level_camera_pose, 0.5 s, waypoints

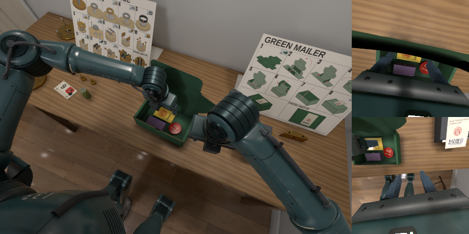R 98 436 138, 1 99 13, 97 2 -26, 50. L -33 566 315, 9 98 15, 88 0 -48, 90. Base. Camera 648, 3 90 43, 100 -3 0
R524609284501599513597502474050 L492641329509598515588500452090 B500500500

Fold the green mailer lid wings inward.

R530607314496597524599501514050 L479614331517598514567499426051
